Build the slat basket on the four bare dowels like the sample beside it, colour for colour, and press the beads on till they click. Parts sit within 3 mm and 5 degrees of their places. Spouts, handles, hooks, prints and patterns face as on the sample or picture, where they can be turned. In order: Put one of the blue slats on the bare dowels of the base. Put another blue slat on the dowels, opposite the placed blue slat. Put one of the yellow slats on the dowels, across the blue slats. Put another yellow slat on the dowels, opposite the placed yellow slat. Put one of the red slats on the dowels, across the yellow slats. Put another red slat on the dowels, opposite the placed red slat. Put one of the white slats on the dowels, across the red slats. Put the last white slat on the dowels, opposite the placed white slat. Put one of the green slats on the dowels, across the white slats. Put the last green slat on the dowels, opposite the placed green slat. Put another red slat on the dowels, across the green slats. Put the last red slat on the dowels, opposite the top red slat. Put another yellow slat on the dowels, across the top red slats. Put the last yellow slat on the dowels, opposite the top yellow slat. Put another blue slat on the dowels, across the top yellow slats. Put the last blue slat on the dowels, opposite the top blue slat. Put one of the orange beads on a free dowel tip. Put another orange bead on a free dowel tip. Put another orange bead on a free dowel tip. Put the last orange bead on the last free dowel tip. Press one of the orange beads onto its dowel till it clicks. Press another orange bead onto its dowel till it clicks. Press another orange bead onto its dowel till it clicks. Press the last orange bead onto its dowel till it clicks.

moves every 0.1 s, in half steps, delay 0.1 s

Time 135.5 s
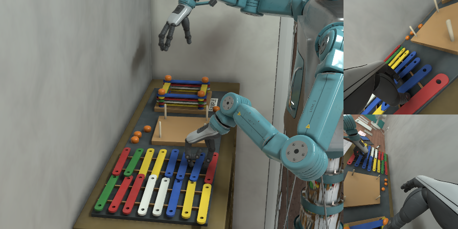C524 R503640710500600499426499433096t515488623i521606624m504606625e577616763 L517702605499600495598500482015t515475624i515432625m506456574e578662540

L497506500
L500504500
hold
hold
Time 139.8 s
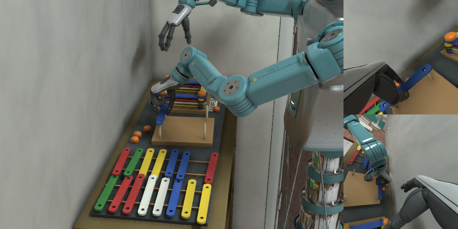C524 R503640710500600500427499432096t515488623i521606624m504606625e577616763 L490688671499600500600501490008t515469624i515437625m507455562e545646601

hold
L500518500e496498498
L500536500e495496497
L499542498e496496498
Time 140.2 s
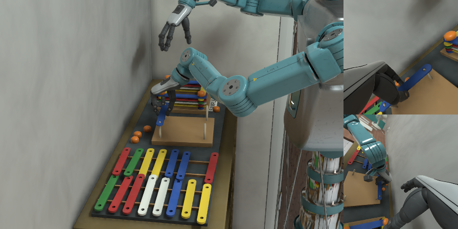C524 R503640710500600500427500432096t515488623i521606624m504606625e577616763 L490691671499600500600501490008t515469624i515437625m507455562e545646601

L500540500e497494500
L500534500e498496501
L500526500e498498501
L500514500
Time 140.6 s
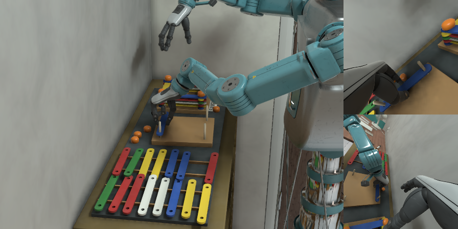C524 R503640710500600500427499432096t515488623i521606624m504606625e577616763 L490699671499600500600501491008t515469624i515437625m507455562e544645601

hold
hold
Lt501489497i502511497
Lt500496499i500504499
Lt500501500i500499500
